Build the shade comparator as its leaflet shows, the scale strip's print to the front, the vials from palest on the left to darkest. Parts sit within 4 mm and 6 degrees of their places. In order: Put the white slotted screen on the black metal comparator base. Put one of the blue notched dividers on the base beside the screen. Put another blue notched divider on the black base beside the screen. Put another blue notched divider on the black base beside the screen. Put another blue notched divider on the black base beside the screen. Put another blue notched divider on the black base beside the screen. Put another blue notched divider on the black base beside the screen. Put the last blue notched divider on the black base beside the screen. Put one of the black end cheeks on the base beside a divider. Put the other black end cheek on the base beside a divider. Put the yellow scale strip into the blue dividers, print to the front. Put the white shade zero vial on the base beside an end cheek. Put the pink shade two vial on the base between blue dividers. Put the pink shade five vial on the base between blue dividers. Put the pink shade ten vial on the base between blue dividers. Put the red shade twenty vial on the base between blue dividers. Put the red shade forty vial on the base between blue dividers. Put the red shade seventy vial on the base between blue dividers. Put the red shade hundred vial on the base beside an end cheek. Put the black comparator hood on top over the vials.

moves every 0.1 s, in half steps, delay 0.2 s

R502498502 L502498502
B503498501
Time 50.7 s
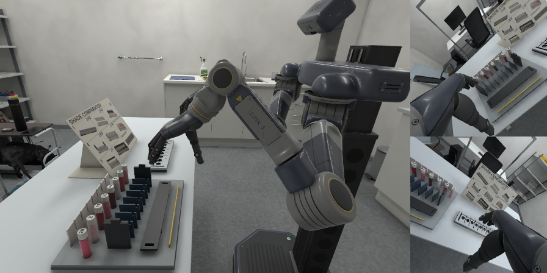C522 R496568479500600500401500511096t515488623i521606624m504606625r487607622l472604602e568565443 L489565378500600500599500489096t515512623i521394624m504394625r487393622l472396602e561562335

B510491504
B520483508
B529476511
B537469513
B542464516
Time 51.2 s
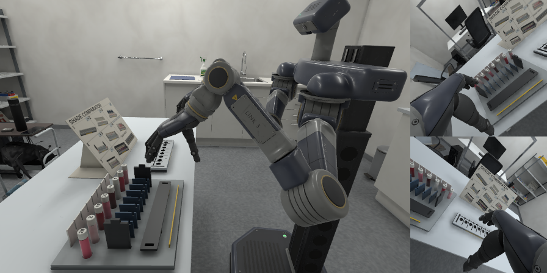C522 R489568484500600500400500508096t515488623i521606624m504606625r487607622l472604602e561565450 L483564382500600500600500492096t515512623i521394624m504394625r487393622l472396602e556562342

B546462518
B547462518
B546462517
B542465516
B537469514
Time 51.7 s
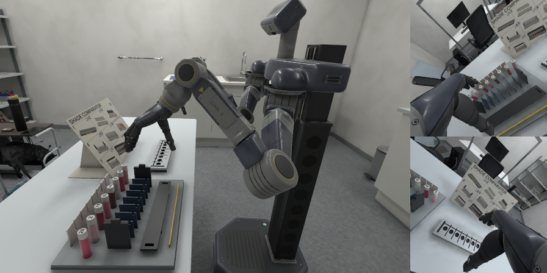C522 R463568499500600500400500502096t515488623i521606624m504606625r487607622l472604602e538565469 L464565397501600500600500498096t515512623i521394624m504394625r487393622l472396602e540562361

R506498500 B530475511
B522482508
B512490505
hold
hold
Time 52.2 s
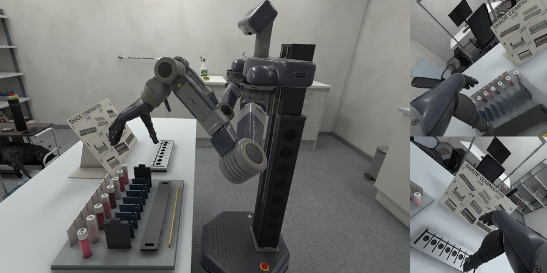C522 R447568507501600500400501498096t515488623i521606624m504606625r487607622l472604602e524565479 L453565405501600500600499502096t515512623i521394624m504394625r487393622l472396602e530562372

hold
hold
hold
hold
hold
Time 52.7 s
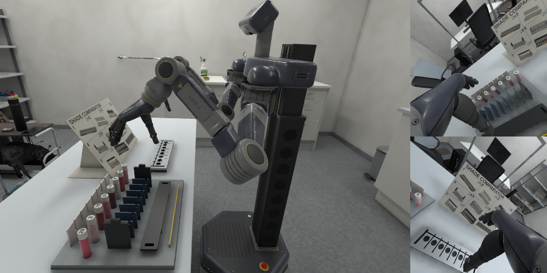C522 R448568506500600500400500498096t515488623i521606624m504606625r487607622l472604602e524565479 L453565405500600500600500502096t515512623i521394624m504394625r487393622l472396602e530562372

hold
hold
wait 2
Li501500500r500507501l500501501
Li502500500m501500500r500533498l502518507
Lm502500500r502561474l505549500
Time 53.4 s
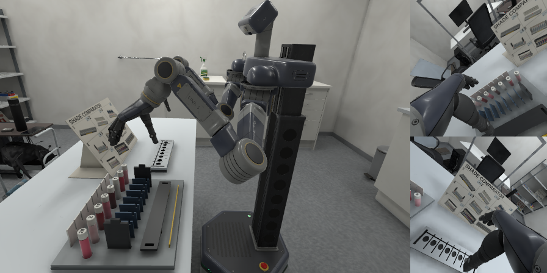C522 R448568506500600500400500498096t515488623i521606624m504606625r487607622l472604602e524565479 L453565405500600500600500502096t515512623i521394624m504394625r487393622l472396602e530562372

Li502500500r502554453l507562474
Lr504530452l505543454
Lr502507474l503514462
Lr500501492l501500481
Lr500500495l501499493
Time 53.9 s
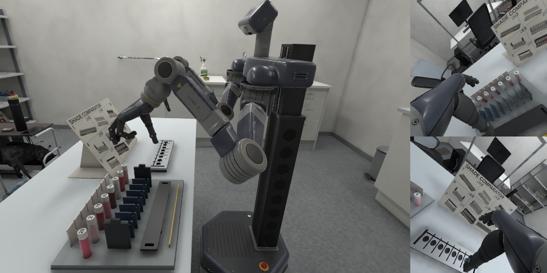C522 R448568506500600500400500498096t515488623i521606624m504606625r487607622l472604602e524565479 L453565405500600500600500502096t515512623i524395624m506394625r490460574l478462572e530562372

R506500512 L500500502t500493501i500510501m500508500r500499495
R515500532500504500500 L496506502t500488501i500515501m500512500l500500498
R525498555500508500500 L492510502t500488501i500513500m500512500
R532498573500510500500 L488514500t500487500i500511500m500512500
R538500587500512500500e476492509 L486516500t500487500i500512500m500512500
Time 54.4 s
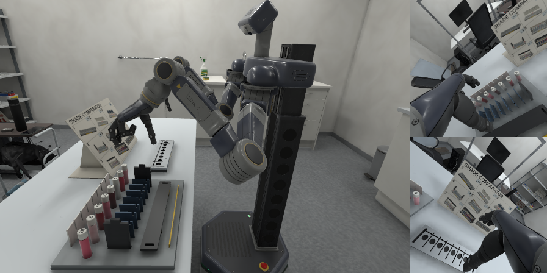C522 R450568511500600500400500500096t515488623i521606624m504606625r487607622l472604602e522566480 L452566404500600500600500502083t515503624i524407626m506403625r490460566l479461560e530563372

R541500597500512500500e476468499 L482518500t500487500i500512500m500512500
R543498599500512500500e472448497 L480520499t500488500i500512500m500512500
R543498601500514500500e464444501 L476522499t500489500i500512500m500512500
R543500601500514500500e450452517 L474524499t500491500i500512500m500512500
R543500601500512498500e441444520 L472528499t500491500i500505500m500512500
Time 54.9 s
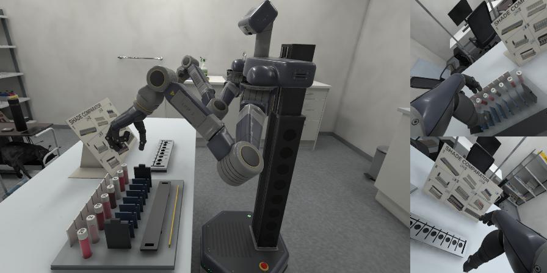C522 R460568536500600500401500511096t515488623i521606624m504606625r487607622l472604602e515557481 L447571404501600500600499502046t515484624i524425625m506422625r490460566l479461560e528565374

R545500601502512498500e435442536 L468530497t500490500i500506500m500505500
R545498601502514500500e429452552 L468530497t500497500m500505500
R543498601500514500500e428436560 L470530497t500496500
R543500601500514500500e432434572 L470532499t500497499i499502499m500503499
R545500601502512500500e432454588 L468530497t501486496i499507498m500507497r500500498l500500498
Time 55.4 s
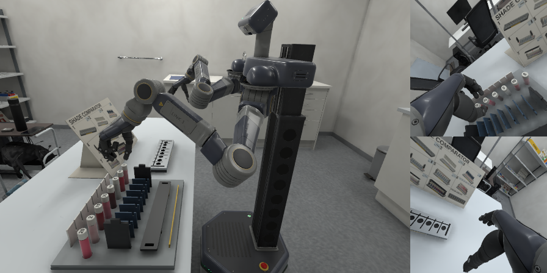C522 R472568564500600500403500524096t515488623i521606624m504606625r487607622l472604602e495540493 L438580402501600500600499502022t515473625i524436626m506435626r490460566l479461560e525568376

R545500601502512500500e437462604 L468530497t500498500i500501500m500501500r499500500l501500500
R543500601500514500500 L468530497t501493498i500503499m500504499r500500499l500500499
R543500601500514498500 L468530497t499506502i501496501m500497502r500500501l500500501
R543498601502514498500 L468528497
R543498599502514500500e481478610 L468526497
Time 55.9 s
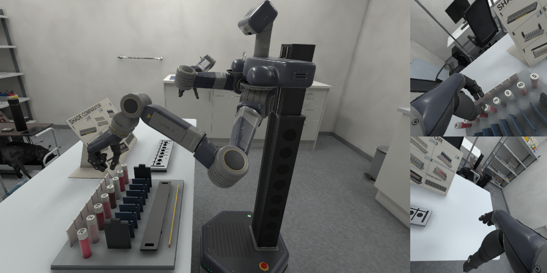C522 R483568592500600500407500536096t515488623i521606624m504606625r487607622l472604602e479529522 L428589401501600500600499502009t516464623i523441624m506440624r490460565l479461559e521571379

R545500599500512502500e489478612 L468526497
R545500599500512500500e499486610 L470524497
R543500601500514500500e507490602 L474522497
R543498599502514500500 L476520497
R545498599502514500500 L480518497
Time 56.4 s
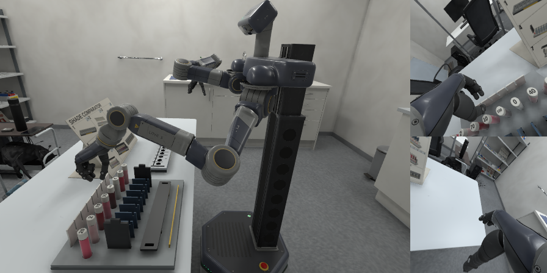C522 R495568620500600499412501547096t515488623i521606624m504606625r487607622l472604602e477524554 L419597400501600500600499502018t515470624i524437625m506437626r490460566l479461559e516571382

R545500599502514500500 L484516498
R543500595502512500500e532500583 L488514498
R540500589500512500500e534496573 L492514500
R534498579502512500500e532496559 L496512500
R528498563502510500500e527502545 L500508498
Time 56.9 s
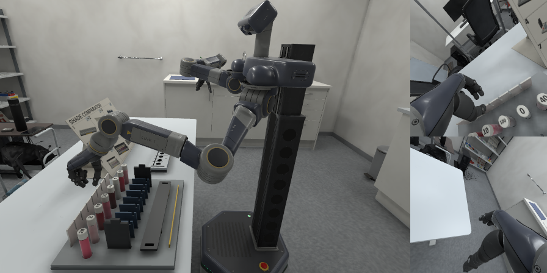C522 R506568647500600499418501558096t515488623i521606624m504606625r487607622l472604602e485523579 L414602399501600500600499502018t515470624i524437625m506437626r490460566l479461559e513572384

R519498541502506502500 L502506498
R510500516
R504500502
hold
hold
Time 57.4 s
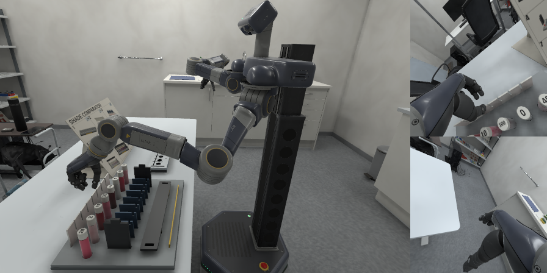C522 R511568660500600500422500563096t515488623i521606624m504606625r487607622l472604602e489524587 L413604399500600500600500502018t515470624i524437625m506437626r490460566l479461559e513573385

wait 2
R504498498
L504498498
hold
R502498500 L502498500
hold
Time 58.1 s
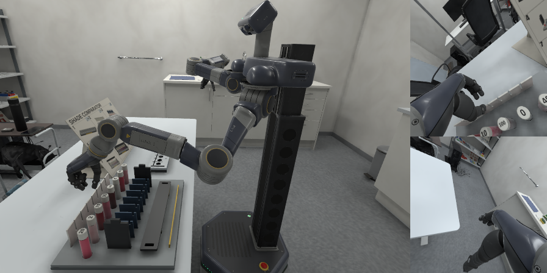C522 R511568659500600500422500563096t515488623i521606624m504606625r487607622l472604602e489524587 L414604399500600500600500502018t515470624i524437625m506437626r490460566l479461559e514573384

L502500500
L502514498
R502498498 L502530498
L502544498500500502500e508516504
L502552498
L502544498
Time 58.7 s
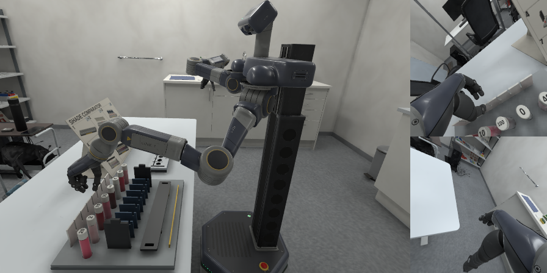C522 R511568660500600500422500563096t515488623i521606624m504606625r487607622l472604602e489524587 L414608399500600500600500502018t515470624i524437625m506437626r490460566l479461559e515575385

L502530500
L502516500
hold
hold
Lt500496500i500503500m500504500
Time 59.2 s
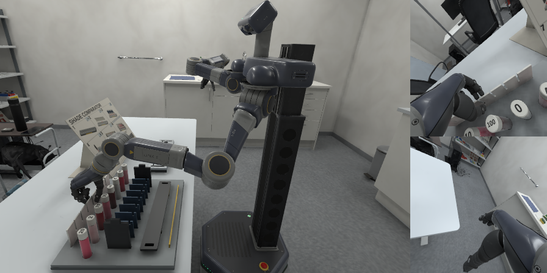C522 R511568659500600500422500563096t515488623i521606624m504606625r487607622l472604602e489524587 L414617399500600500600500502018t515470624i524437625m506437626r490460566l479461559e516579387

Lt500494500i500505500m500506500
hold
Lt500495500i500505500m500506499
Lt500495500i500505500m500506500
Lt500495500i500505500
Lt500499500i499506500m501500500
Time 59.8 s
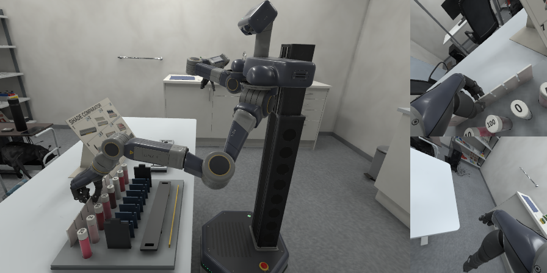C522 R511568659500600500422500563096t515488623i521606624m504606625r487607622l472604602e489524587 L414617399500600500600500502004t515463625i524443626m506445625r490460566l479461559e516579387

Lt501496498i499501499m500502498
Lt501491496i499502498m500504497r500500498l500500498
Lt501487495i499503497m499505497r500500497l501500497
Li499504498
Lt501490497r500500497l501499497
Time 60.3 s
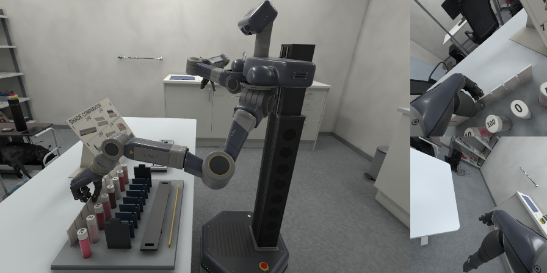C522 R511568659500600500422500563096t515488623i521606624m504606625r487607622l472604602e489524587 L414617399500600500600500502000t515461624i524446625m506446625r490460565l478461558e516579387

L502496500m500505498r500500497
L502486500l500500498
L502474500r500500497l500500498
L502468500
L502470500r500499497l500499498
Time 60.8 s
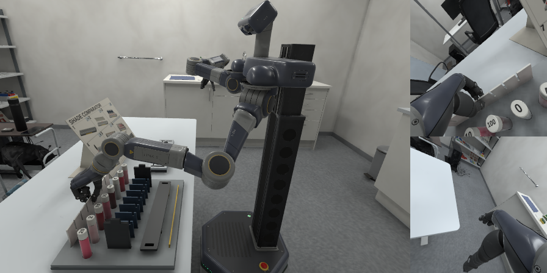C522 R511568659500600500422500563096t515488623i521606624m504606625r487607622l472604602e489524587 L414615399500600500600500502000t515461624i524446625m506446625r490460561l479460555e516578386

L502480500
hold
Lr499499499l500499499
hold
L502496498
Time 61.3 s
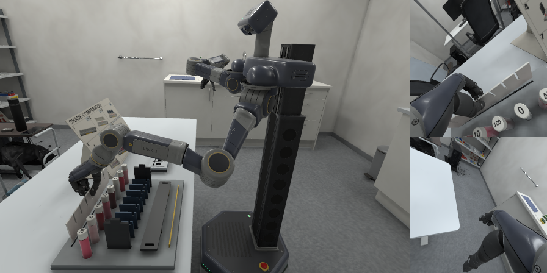C522 R511568659500600500422500563096t515488623i521606624m504606625r487607622l472604602e489524587 L414611399500600500600500502000t515461624i524446625m506446625r490459557l479459552e515576386

L502486500r500499499l500500499
L502470504
L506454514
L511444524e490474492
L517440544e488474494
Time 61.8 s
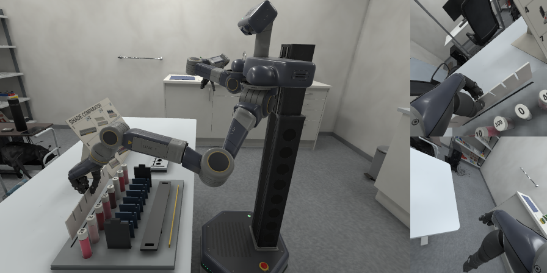C522 R511568659500600500422500563096t515488623i521606624m504606625r487607622l472604602e489524587 L414606400500600500600500502000t515461624i524446625m506446625r490458556l478458551e514574385

L522442565e484480500
L526450583500502500500e480486505
L530462589498502500500e478490511
L530472593e476494515
L531480595e471494519
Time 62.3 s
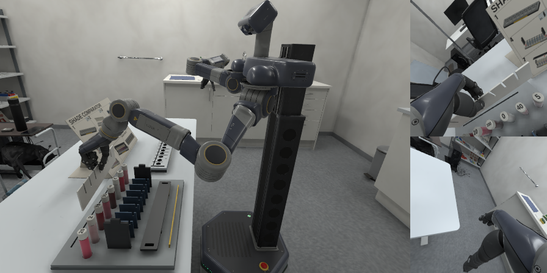C522 R511568659500600500422500563096t515488623i521606624m504606625r487607622l472604602e489523587 L419592417499600499600501501000t515461624i524446625m506446625r490458556l478459551e510569385

L531486595500502500500e469496523
L531490595e467498529
L531494597e463498535
L531496597e461496539
L531498597500502502500e461496545
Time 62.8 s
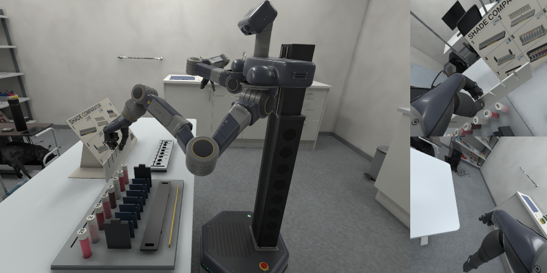C522 R511568660500600500422500563096t515488623i521606624m504606625r487607622l472604602e489523587 L427587444499600499600501501000t515461624i524446625m506446625r490458556l478459551e502568392

L531500595e461496549
L531506595e461496555
L531508595e460496561
L531510595498502500500e462496565
L531512595e466498569
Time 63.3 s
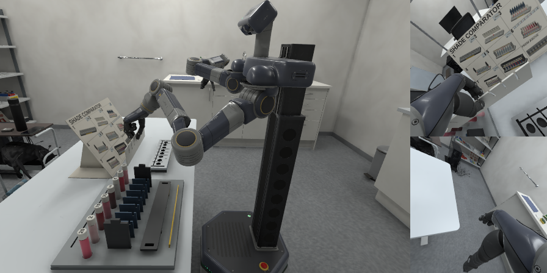C522 R511568660500600500422500563096t515488623i521606624m504606625r487607622l472604602e489524587 L435588471498600499600502500000t515461624i524446625m506446625r490458556l478459551e491567406

L532516593t500490497r500499500e472500571
L532524591500500502500e478500573
L530534585
L528540577
L520544559
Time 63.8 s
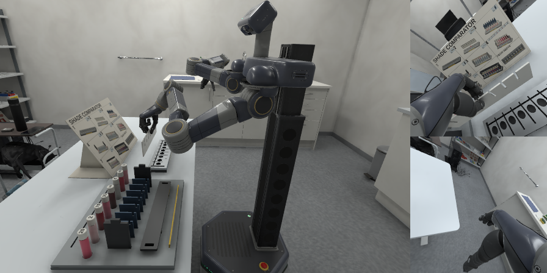C522 R511568660500600500422500563096t515488623i521606624m504606625r487607622l472604602e489523587 L443594498497600497600503499000t515460624i524446625m506446625r490457556l478459551e484568426

L515546538500502500500
L509538520
L506528508
L502514500
hold
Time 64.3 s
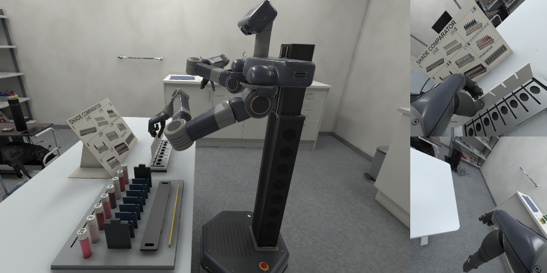C522 R511568660500600500422500563096t515488623i521606624m504606625r487607622l472604602e489523587 L447606510497600497600503498000t515460624i524446625m506446625r490457556l478459551e484572434

hold
hold
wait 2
L500498496
hold
hold
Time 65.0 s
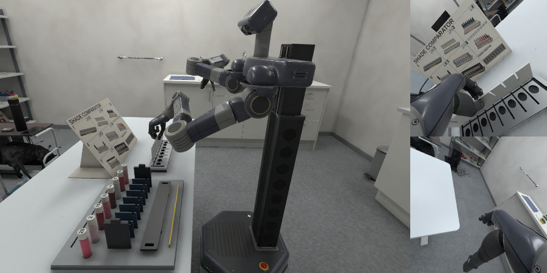C522 R511568660500600500422500563096t515488623i521606624m504606625r487607622l472604602e489523587 L447607510497600497600503498000t515460624i524446625m506446625r490457556l478459551e485573434

hold
L504508498500498502500e498498500
L504518498500496502500
L502518498
L502516498
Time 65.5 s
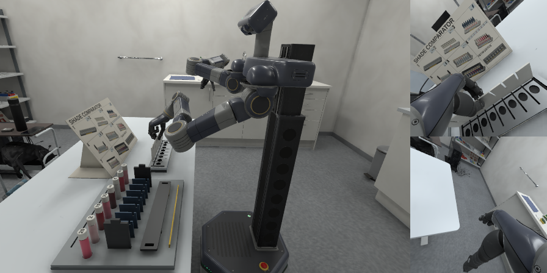C522 R511568660500600500422500563096t515488623i521606624m504606625r487607622l472604602e489524587 L447609510496600497600504499000t515460624i524446625m506446625r490457556l478459551e485573434

L502508498500500502500
L502502498
hold
hold
hold
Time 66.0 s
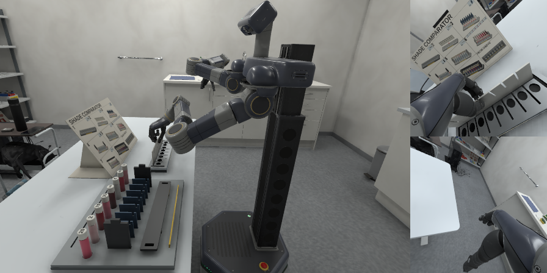C522 R511568660500600500422500563096t515488623i521606624m504606625r487607622l472604602e489524587 L447612510496600497600504500000t515460624i524446625m506446625r490457556l478459551e485574434

L502500498
L502502498500500498500
L502504498
L502504500500500500500
L502504498
L502504498
L502506498
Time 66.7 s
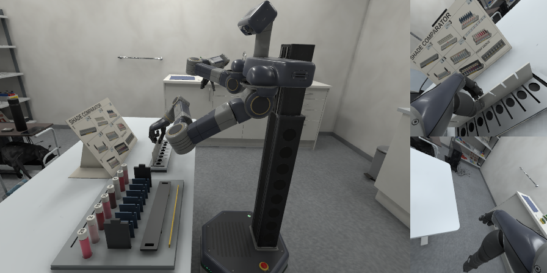C522 R511568660500600500422500563096t515488623i521606624m504606625r487607622l472604602e489524587 L447613510496600497600504500000t515460624i524446625m506446625r490457556l478459551e486575434

L502508498
L502508498
hold
L502502498
hold
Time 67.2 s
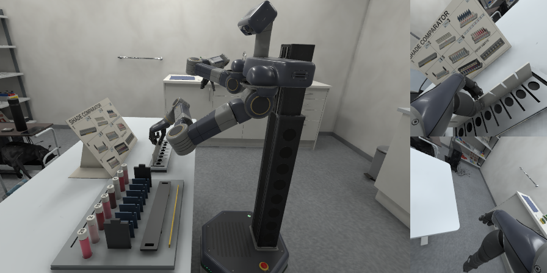C522 R511568660500600500422500563096t515488623i521606624m504606625r487607622l472604602e489524587 L447615510496600497600504500000t515460624i524446625m506446625r490457556l478459551e486576434

hold
Lt499493497i499503499m500504498
Lt500498499i500501500m500502499
Lt500501500i500499500m500499500
Lt500502500i500498500m500498500
Lt500503500i500496500m500496500
Lt500504500i500495500m500495500
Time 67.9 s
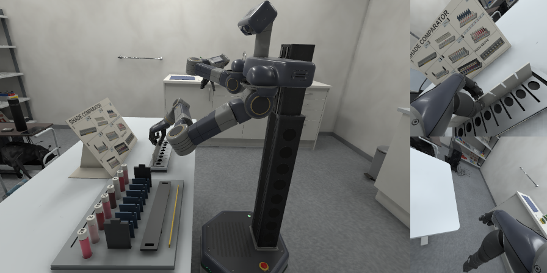C522 R511568660500600500422500563096t515488623i521606624m504606625r487607622l472604602e489524587 L447615510496600497600504500002t514462624i524444625m506445625r490457556l478459551e486576434

Lt500512500i500488500m500488500r500502503l500501504
Lm500489500r500501503l500501503
Lt501509500m500492500r500502507l501502506
Lr500500504l501500503
Li500499500r500500504l500500503
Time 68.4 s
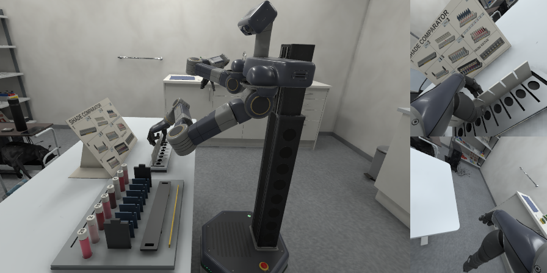C522 R511568660500600500422500563096t515488623i521606624m504606625r487607622l472604602e489524587 L447615510496600497600504500027t515474624i524432625m506432625r490459560l478460555e486576434

Lr500500502l500500502
Lr500500502
hold
L502496498r500501501l501500501
L502488498r500501501
L502476498
L502466498r500500501
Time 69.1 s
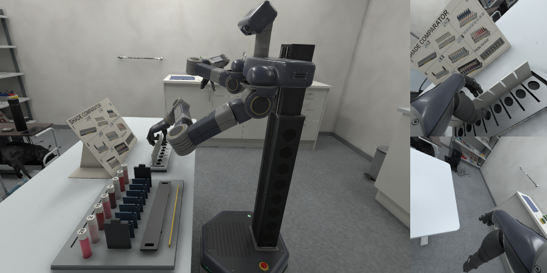C522 R511568660500600500422500563096t515488623i521606624m504606625r487607622l472604602e489524587 L447615510496600497600504500030t515476624i524431625m506431625r490459565l479460559e486576434

L500460498e490478504
L502462498e490478504
L502470500e492484504
L502482498
hold
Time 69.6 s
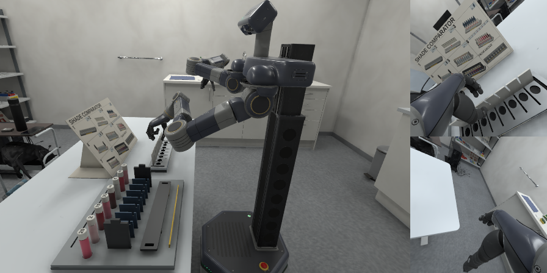C522 R511568660500600500422500563096t515488623i521606624m504606625r487607622l472604602e489523587 L447606510496600497600504500030t515476624i524431625m506431625r490460566l479460559e484571435

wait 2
Lt500501501i500498501
Lt500508502i499489503m499509494
Lt499521502i496476502m499522477
Lt500530499i496470498m499523462
Lt500527497i494476496m502513462
